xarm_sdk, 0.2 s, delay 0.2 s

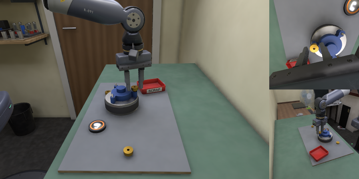R 651 -91 97, 1 0 -100, -100 -1 -1, 36. Camera 496 -613 365, 25 85 -46, 95 -30 -3
arm.set_servo_cartesian([651.5, -90.6, 97.3, -179.4, -0.2, -89.2])
arm.set_gripper_position(280)

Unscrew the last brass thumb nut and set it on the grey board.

arm.set_servo_cartesian([651.7, -91.2, 96.6, -179.8, 0.5, -139.5])
